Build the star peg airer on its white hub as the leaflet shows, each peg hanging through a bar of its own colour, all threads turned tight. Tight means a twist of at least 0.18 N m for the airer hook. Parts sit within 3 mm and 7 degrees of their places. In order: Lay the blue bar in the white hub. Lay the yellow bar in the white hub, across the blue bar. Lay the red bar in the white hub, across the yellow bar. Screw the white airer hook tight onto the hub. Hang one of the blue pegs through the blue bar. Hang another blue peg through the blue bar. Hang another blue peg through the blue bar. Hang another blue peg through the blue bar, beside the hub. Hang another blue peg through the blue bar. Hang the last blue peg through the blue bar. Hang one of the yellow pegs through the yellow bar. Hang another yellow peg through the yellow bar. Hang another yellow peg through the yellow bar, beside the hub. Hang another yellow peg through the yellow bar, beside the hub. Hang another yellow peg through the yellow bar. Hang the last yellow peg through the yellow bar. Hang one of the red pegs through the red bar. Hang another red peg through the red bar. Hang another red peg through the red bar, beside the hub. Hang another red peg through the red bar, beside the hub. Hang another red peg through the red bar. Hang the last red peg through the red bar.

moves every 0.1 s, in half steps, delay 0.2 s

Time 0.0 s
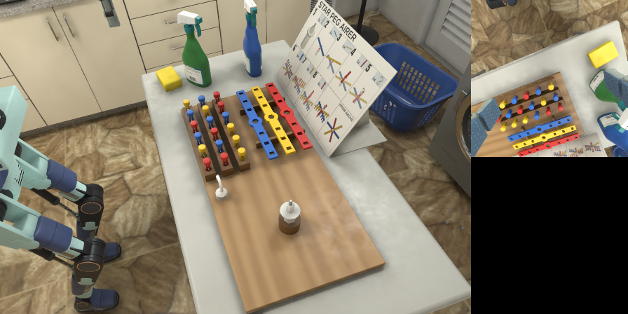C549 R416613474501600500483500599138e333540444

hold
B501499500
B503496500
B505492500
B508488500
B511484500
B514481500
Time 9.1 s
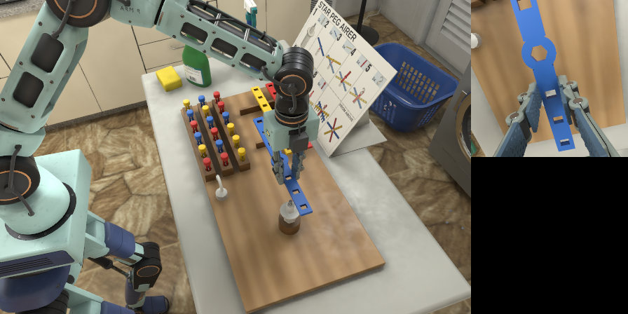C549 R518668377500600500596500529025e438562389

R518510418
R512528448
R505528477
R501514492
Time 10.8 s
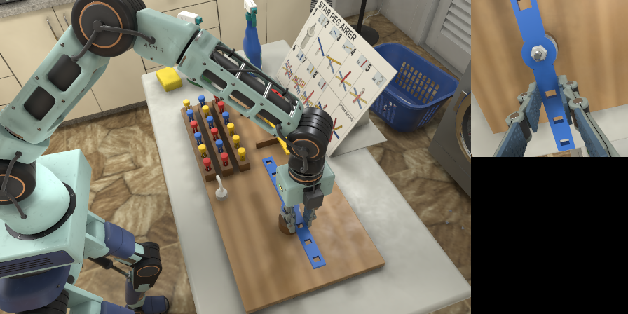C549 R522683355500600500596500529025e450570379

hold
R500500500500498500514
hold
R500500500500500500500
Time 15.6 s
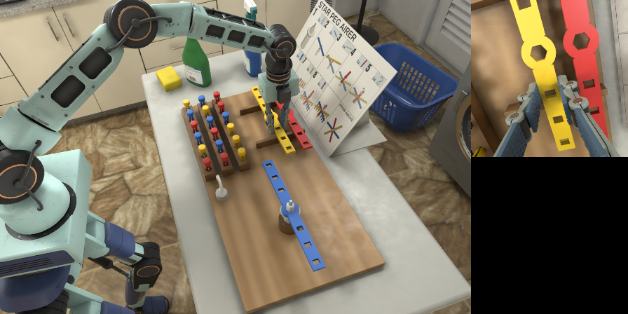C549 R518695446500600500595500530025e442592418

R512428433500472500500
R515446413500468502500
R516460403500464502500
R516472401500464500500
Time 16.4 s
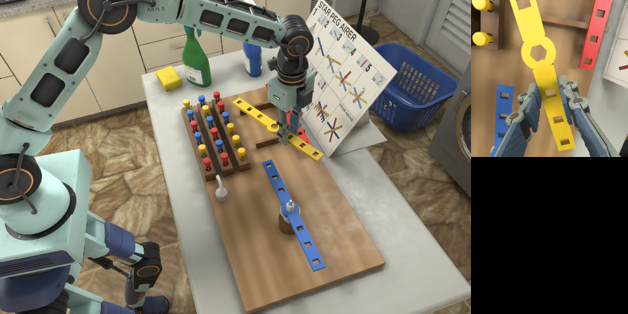C549 R523672410501600501570499571025e442571397

R517480398498464500500
R517480398498464500500
R519480396500464500500
R517486394500466500500
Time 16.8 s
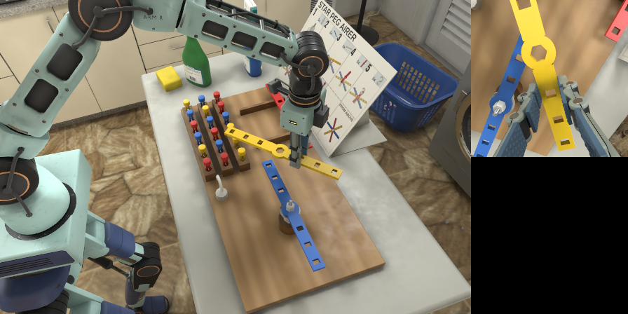C549 R527668387500600500548500588025e445567386

R517496398500470500500
R513516425500476500500
R507532454500484500500
R503524479
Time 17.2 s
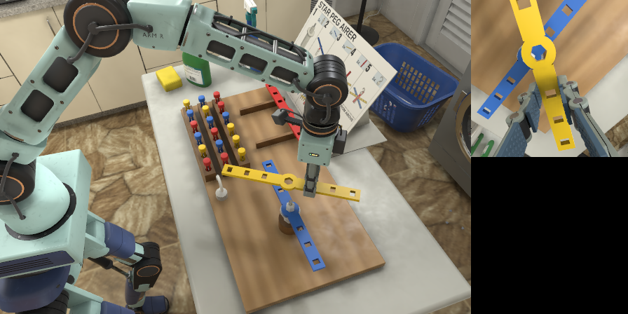C549 R530667368500600500528500596025e447567377

hold
R498498500
hold
R500504500500498500500
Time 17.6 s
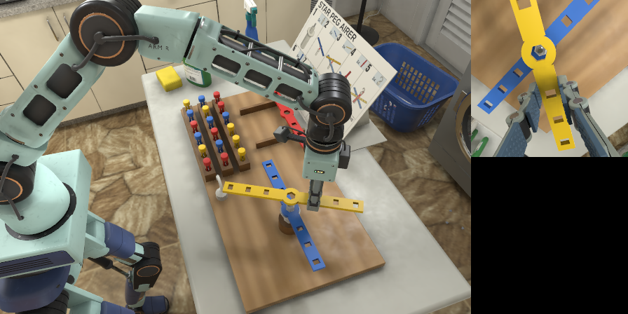C549 R530671364500600500523500597025e449568374

R502514500
R502528500
R500536500
R500536500
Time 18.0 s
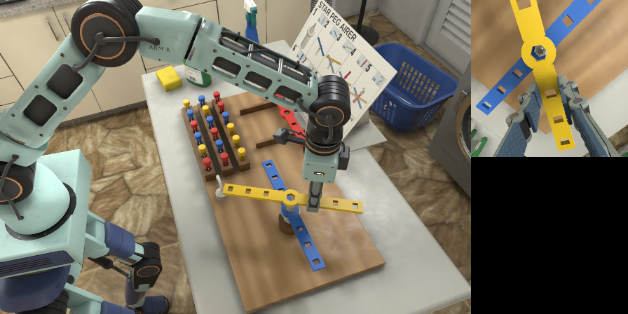C549 R531673364500600500523500597025e450569374

R500534500
R500530500
R498520500
hold
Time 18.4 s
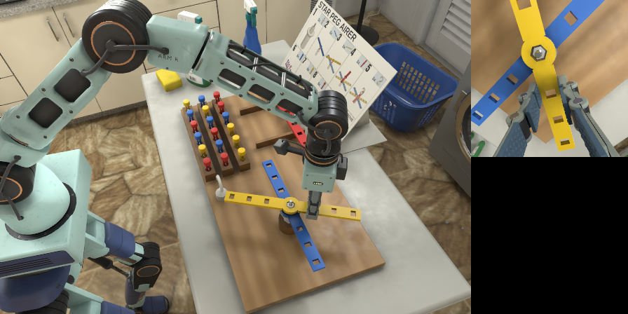C549 R531682364500600500523500597025e453573374

hold
R500504502500500500514
hold
hold
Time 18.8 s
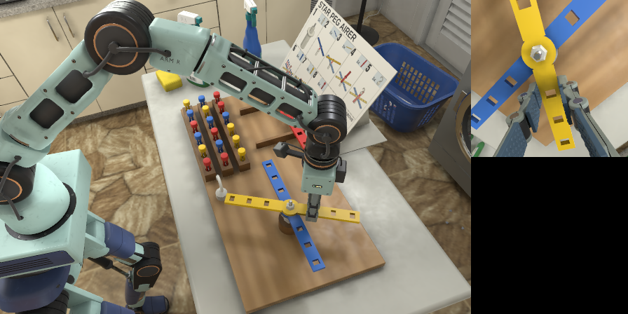C549 R531683364500600500523500597029e453573374

hold
R500482502500504500500
R501452504500508500500
R500438524500512500500
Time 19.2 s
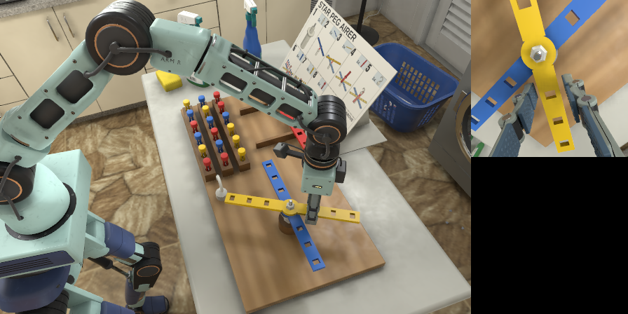C549 R531683364500600500523500597040e453573374

R498448557500520500500
R498472583500528500500
R498492597500532502500e492510556
R499504599500532502500
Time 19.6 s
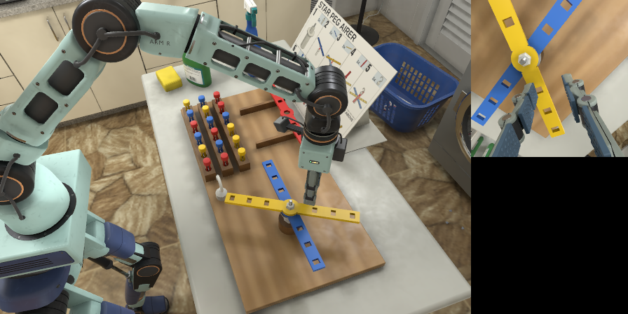C549 R531671373501600500535499594040e449569377

R499510599500532500500
R498508595500532500500
R498508597500534500500
R500508597500534500500
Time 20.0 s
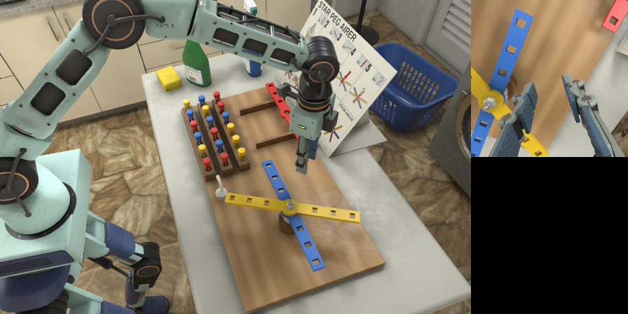C549 R530672394500600500557500582040e448572389

R498508595500534500500
R500508595500534500500
R500508597500534500500
R500512597500532500500
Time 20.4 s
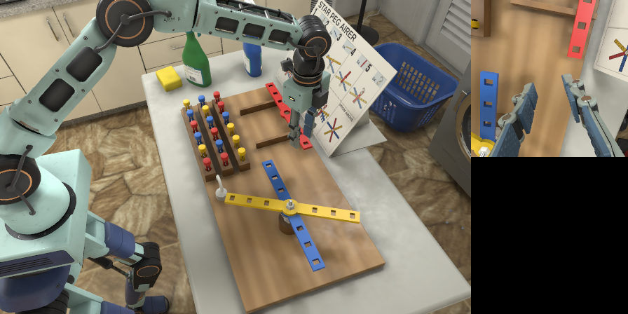C549 R530673416500600500577500564040e447578399

R498518597502530500500
R498528595502530500500
R499538589500530500500
R500546569500524500500
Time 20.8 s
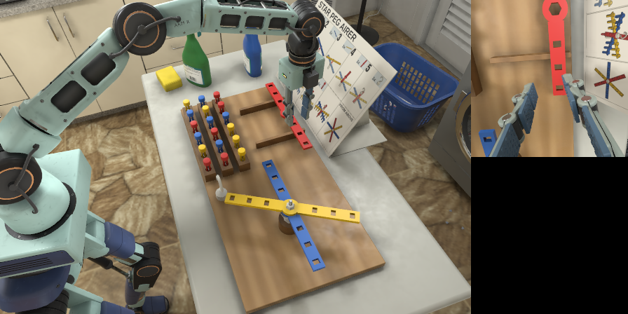C549 R530678440500600500591500541040e449593410

R502550538502514500500
R502538512502508500500
R502516502
hold
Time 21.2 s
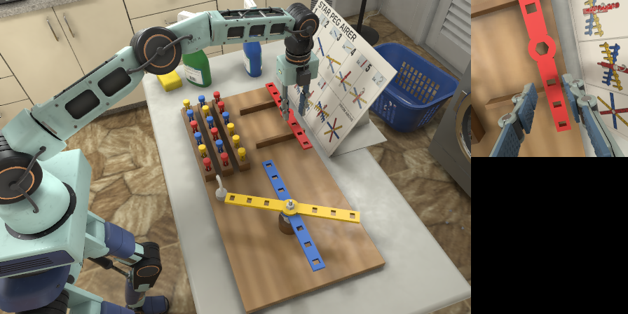C549 R530687450499600499596501529040e452605413

R500500500
hold
hold
R500518500
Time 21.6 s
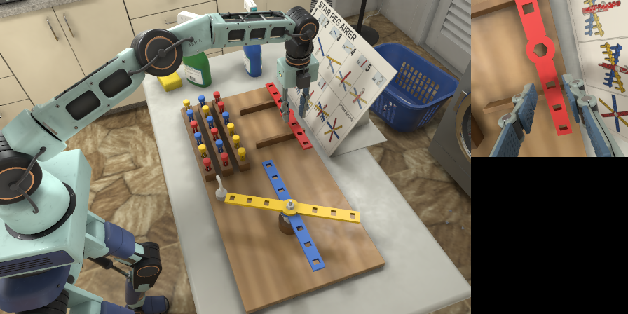C549 R530688450500600500596500529040e452605413

R500538498
R500542498
R500532500
R500518500
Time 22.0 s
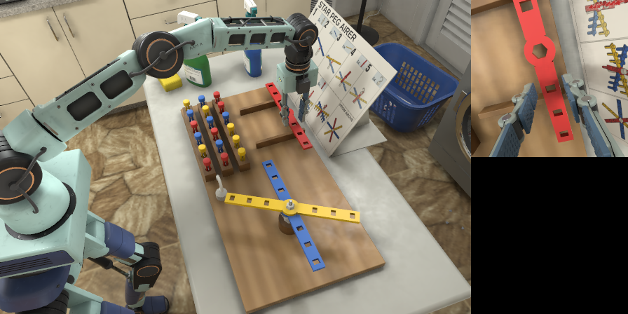C549 R530693450500600500596500529040e452607413

R500506500
hold
hold
R500500500500500500460
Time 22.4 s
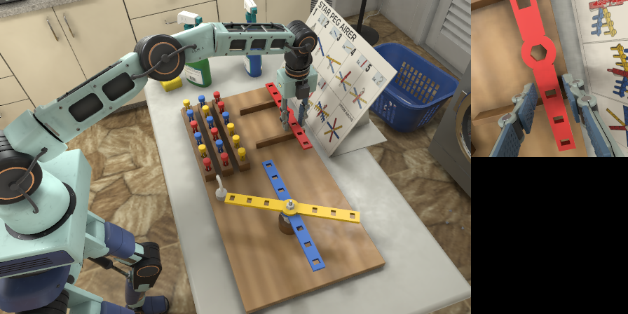C549 R530696450500600500596500529040e452609413

hold
hold
hold
hold
hold
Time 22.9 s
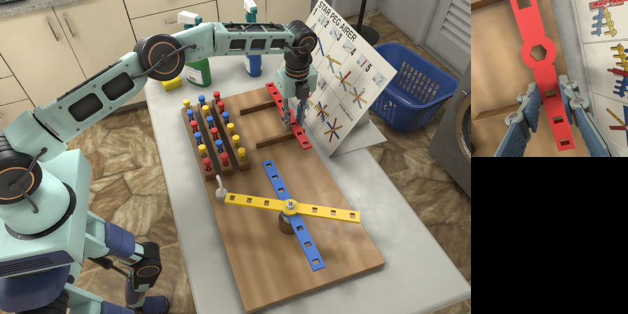C549 R530696450500600500596500529026e452609413

R500494500500498500500
R499470496500490500500
R500442488500478500500
R499430464502462500500
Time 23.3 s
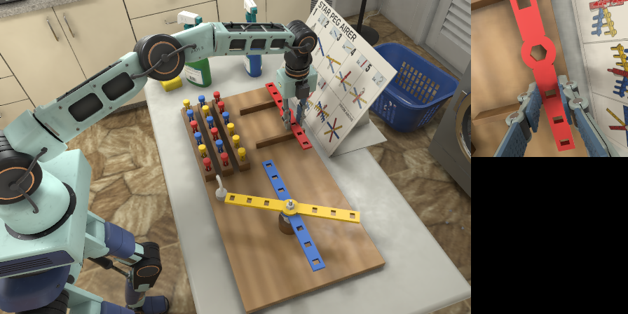C549 R530695450500600500595501531025e452607413

R497434438502446500500
R496444420500434500500e482420472
R497456411498430500500
R496464408498426500500
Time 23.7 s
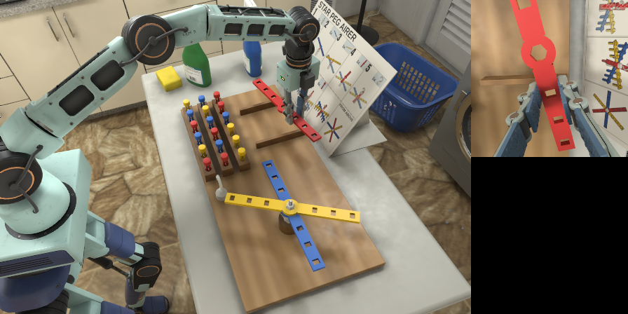C549 R530681440500600501580499560025e448590408

R496470406500424500500
R496474406500424500500
R498478403500424500500
R498478403500422500500
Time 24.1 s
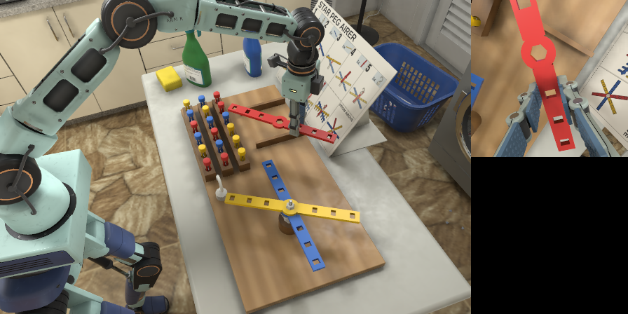C549 R529674422501600500542499591025e447579401

R498478405500424500500
R496478404498426500500
R496480404498428500500
R498486407500432500500
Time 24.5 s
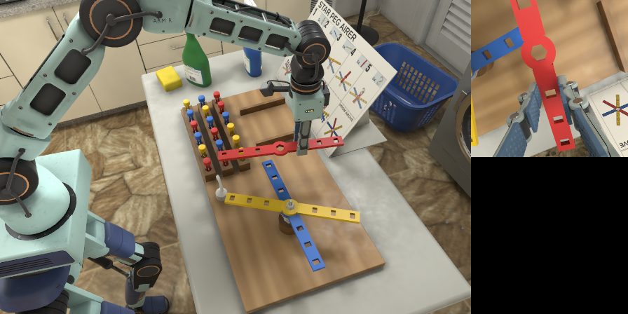C549 R528669401501600501485499599025e446569388

R499496411500438502500
R497518438500454502500
R498534472500472500500
R499526492498486500500
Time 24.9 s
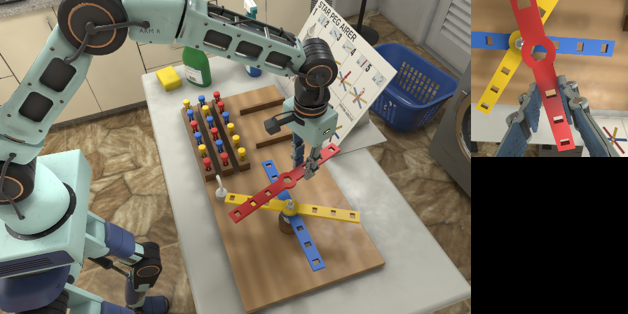C549 R527667380500600500437500578025e446564375

hold
hold
hold
R502512502e503506508
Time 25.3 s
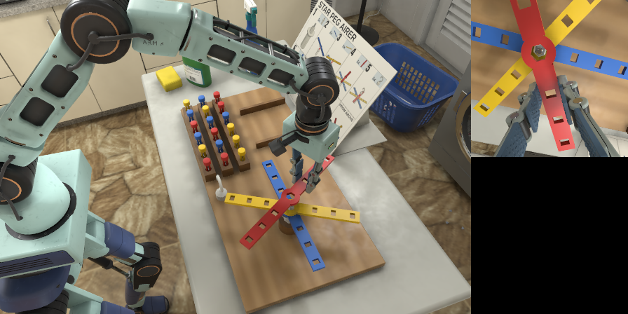C549 R527671376500600500428500569025e447565372

R502524502500498500500e509512509
R502530500
R500528500
R500526500
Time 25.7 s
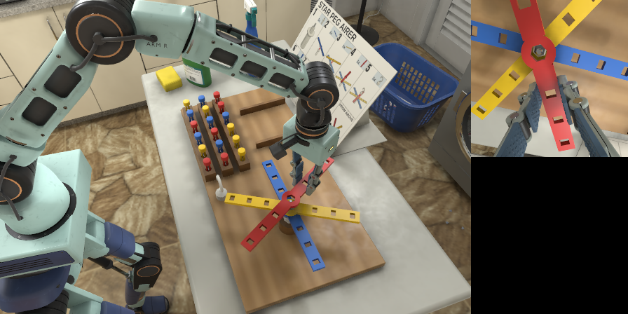C549 R527675376500600500427500568025e448567373

R500522500
R500514500
hold
hold
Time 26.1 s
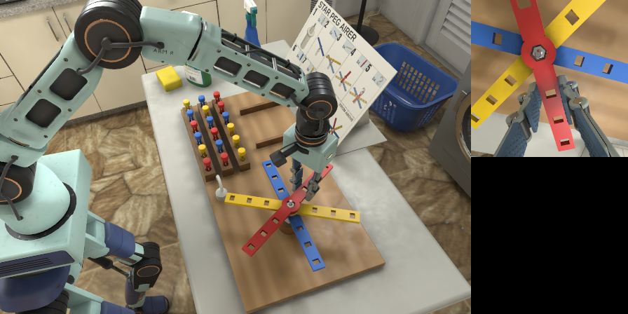C549 R527680376500600500427500568025e450569374

hold
R500500500500500500520
hold
hold
hold
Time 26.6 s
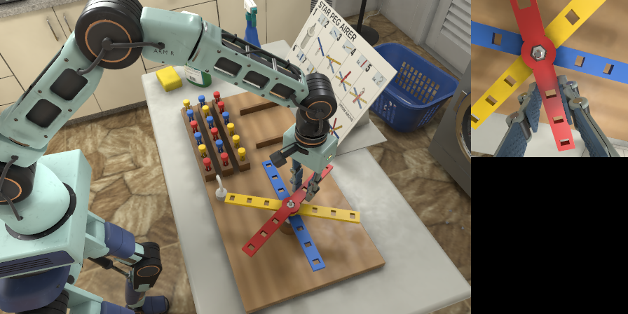C549 R527680376500600500427500568027e450569374

hold
hold
R498494500
R496466501500494500500
R486440504500486500500
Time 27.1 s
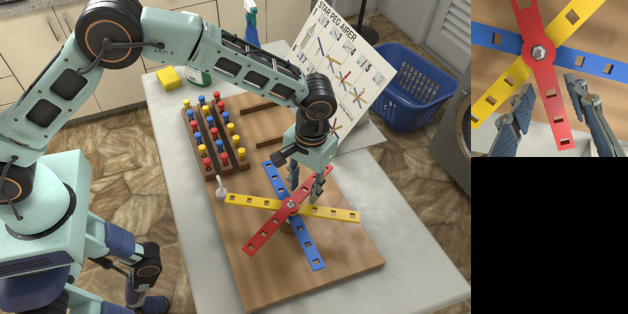C549 R527680376500600500427500568046e450569374

R457442512500476500500
R428462521500468500500
R413482527500464500500
R413498527500464500500
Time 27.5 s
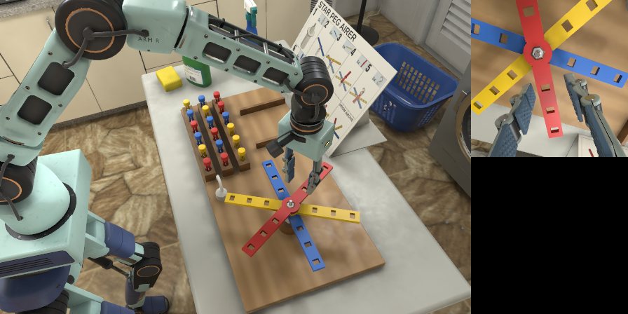C549 R523671377500600500420500561046e444562373

R415506527500464502500
R417506524500464502500
R415506525500464502500
R415506525500466502500
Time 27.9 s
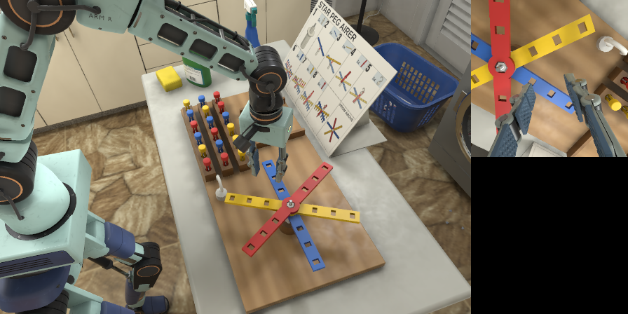C549 R504669383501600500407501536046e431552372

R411514527500464502500
R415524525498466500500
R438536517500474500500
R463542511500482502500
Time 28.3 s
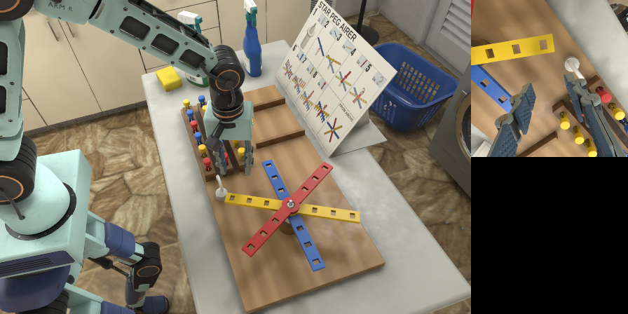C549 R483672390501600500400501506046e418544371

R486528502
R498510502
R500500500
hold
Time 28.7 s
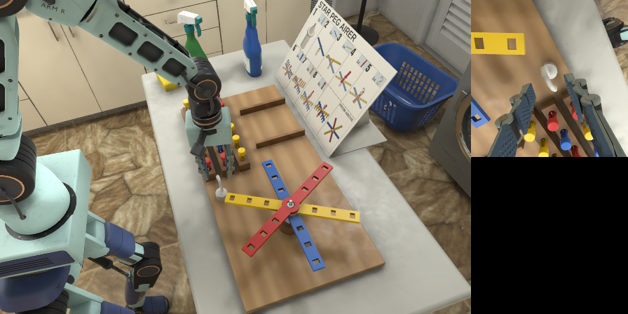C549 R476679392500600500400500495046e419545372

R500504500
R500526500500504500500
R500552500500508500500
R502568500500508500500
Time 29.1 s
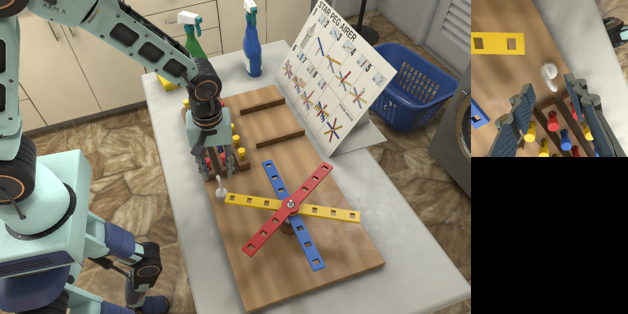C549 R476679392500600500400500495046e419545372

R500572500
R500562500e542530522
R500550500
R500528500
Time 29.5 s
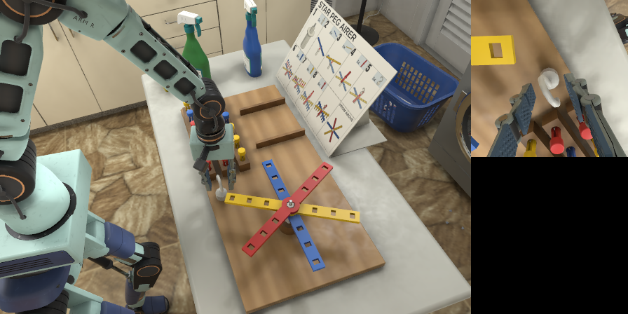C549 R476693392500600500400500500046e429551375

hold
hold
hold
R500500500500500500460
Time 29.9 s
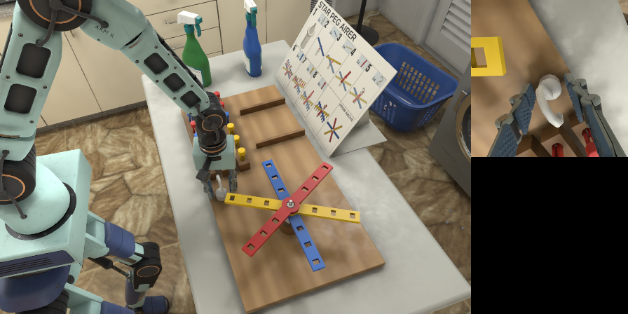C549 R476700392500600500400500500046e433554378

R500500500500500500460
R500500500500500500460
R500500500500500500467
hold
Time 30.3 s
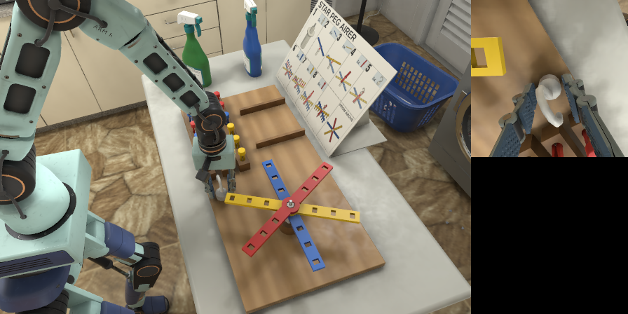C549 R476700392500600500400500500033e433554378

hold
R500496500500498500500
R502470500500486500500
R506438497500470500500
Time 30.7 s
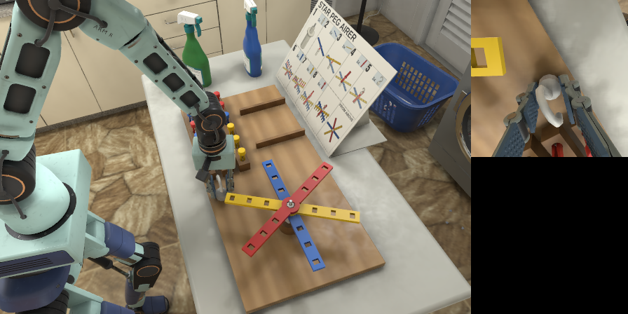C549 R476700392500600500400500500030e433554378

R521420489500450500500
R537416478500432500500
R554426470500422502500
R567436462500416502500
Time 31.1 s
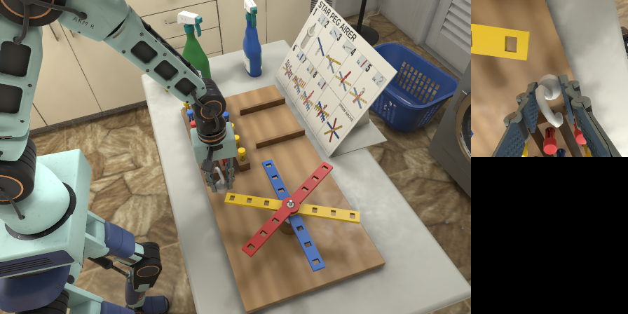C549 R479686390501600500404501471029e425548370

R576450456502412500500
R580460454502412500500
R582466453500414500500e533520467
R584468453500416498500e536524468
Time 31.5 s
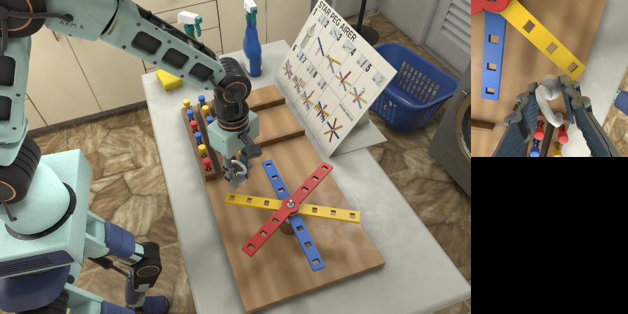C549 R492674383500600500434500425029e427548362

R584472453502418498500
R580482454502426498500e545538449
R560506467500444498500e544544441
R536526481500464498500e535542436
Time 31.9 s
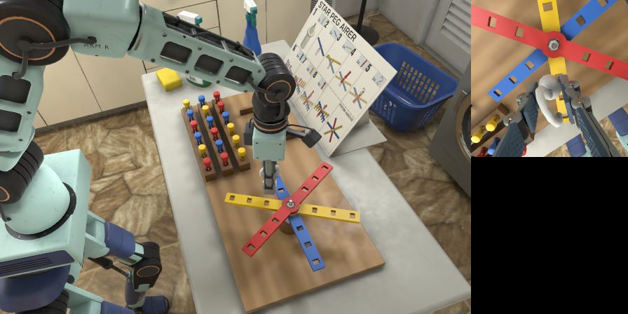C549 R512666371499600500500500400029e438556351

R515520492500482498500e518526457
hold
R500500502
R500500502
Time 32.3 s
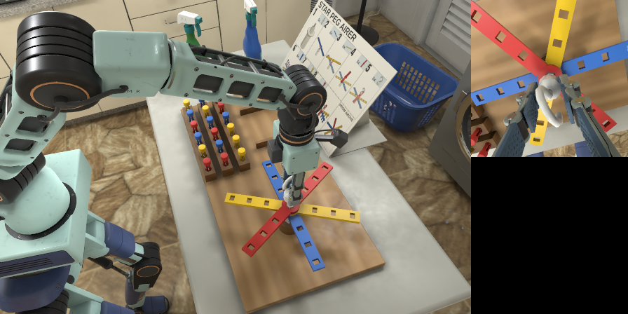C549 R519669367500600500523500403029e443562342

hold
R500506500
R500514498e504508489
R500520498e506510483
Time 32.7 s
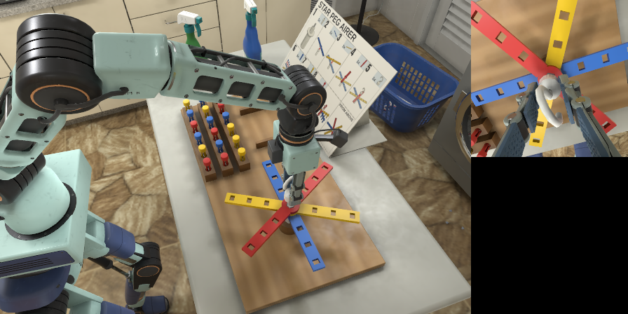C549 R519669367500600500523500403029e443562342

R500520498e506510485
R498518502e506510487
R498516500e504510489
R500510500
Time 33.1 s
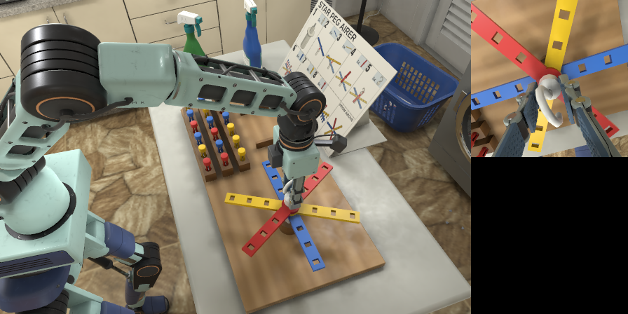C549 R519673367500600500523500403029e445565339

hold
R500502502502500500500
hold
R500502502502504500500
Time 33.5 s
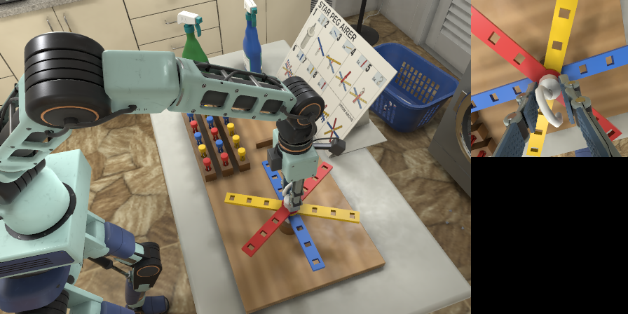C549 R519675367500600499523499403029e445566338

R500504502502528500500
R500506502500558500500
R500508502500586500500
R500508500502606502500
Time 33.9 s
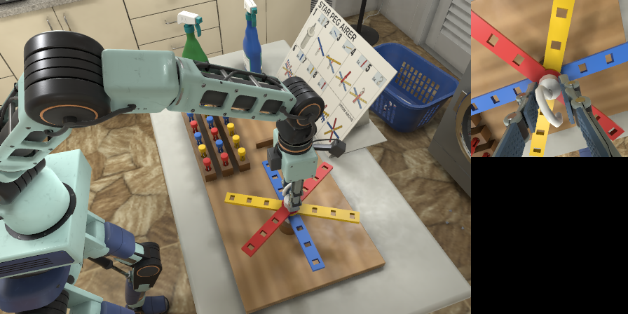C549 R519675367500600500508500400029e445565340

R500508500502614502500
R500508500500618502500
R500508500500614502500
R500508500500616500500
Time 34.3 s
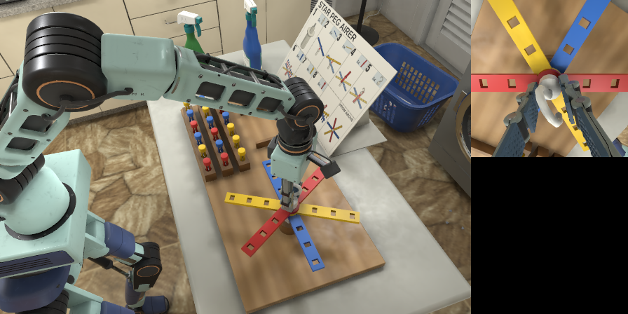C549 R519675367500600500435500424029e444562347

R498508500500616500500
R500508500500616502500
R500508500500618502500
R500508500500614502500
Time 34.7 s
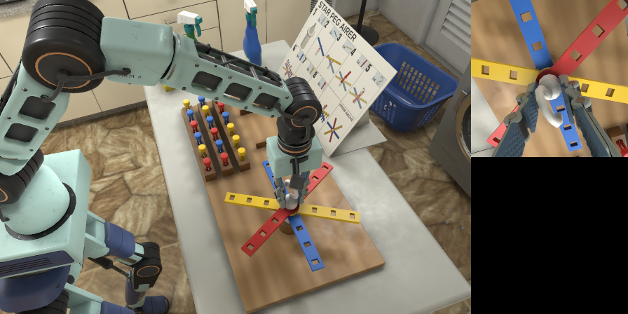C549 R518675367501600500400501502029e443561354

R498508500498616502500
R498510500498616502500
R498510500500618502500
R498510500500616502500
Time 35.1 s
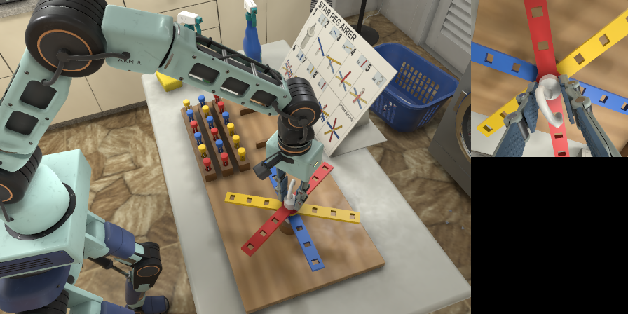C549 R518675367501600500428500570029e443560359

R500510500500616502500
R500510500500616502500
R500510500500614502500
R500510500500616502500
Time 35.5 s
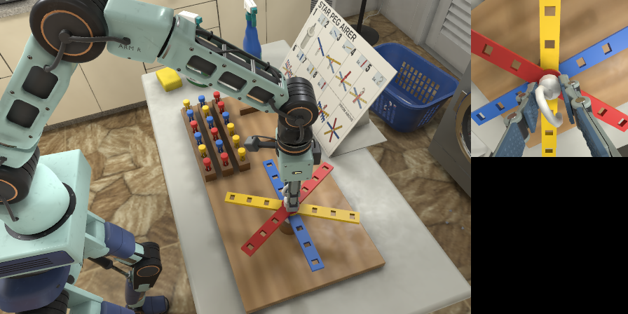C549 R518675367501600500509500600029e442560367

R500510500500616502500
R500510500500616502500
R500510500500616502500
R500510500500616502500
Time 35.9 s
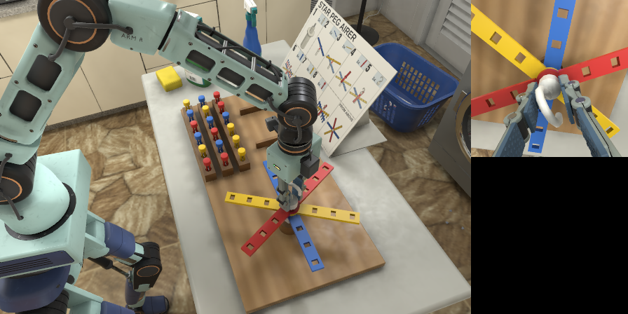C549 R519675367501600500581500558029e442561374

R500510500500616502500
R500510500500614500500
R500510500498616500500
R500510500498616502500
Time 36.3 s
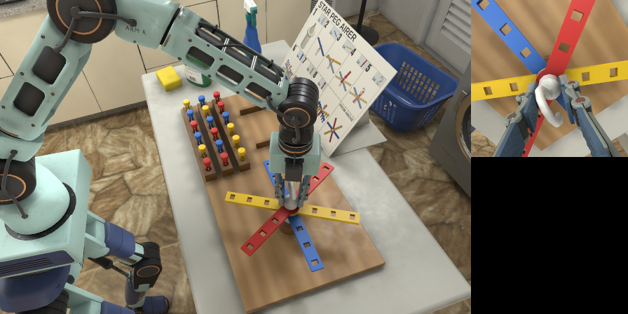C549 R519675367500600500593500464029e443564382

R500510498500614502500
R500510498500612500500
R500512498498596502500
R502512500498574502500
